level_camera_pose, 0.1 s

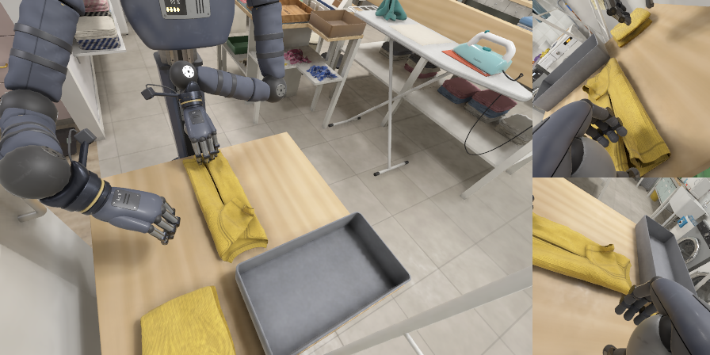R -181 485 241, 0 100 0, 99 0 12, 40, tips 15 19 124, 21 74 125, 4 74 125, -13 75 121, -28 77 109. L -140 548 512, 5 99 -9, -44 10 89, 42, tips 15 -18 124, 21 -76 125, 4 -75 125, -12 -75 122, -28 -78 109. Base. Camera 1389, 9 77 63, 99 -12 0
R455621310500600500599500512040t500500500i500500500m500500500r500500500l500500500 L465637378505599491456510589042t500500500i500500500m500500500r500500500l500500500 B500500500

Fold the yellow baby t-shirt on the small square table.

R455621310500600500599500512041t500500501 L466639378505599491456510589043t500501500
